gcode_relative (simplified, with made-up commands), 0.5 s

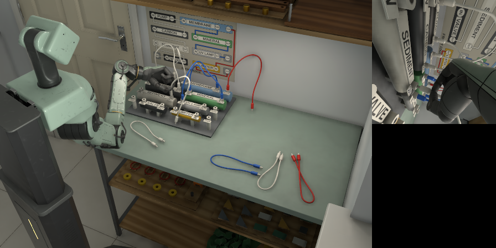R 698 179 128, 15 -89 -43, 98 18 -2, 0, tips 24 46 129, 25 61 130, 8 55 75, -14 52 67. Base. Camera -414 -946 1249, 55 52 -65, 66 -75 -4

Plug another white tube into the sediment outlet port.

G91 G1 X-0.2 Y-0.4 Z-3.5
M100 (thumb) 0.0 2.8 -2.8
M100 (index) 0.9 -2.0 -2.9
M100 (middle) 0.0 -1.0 1.1
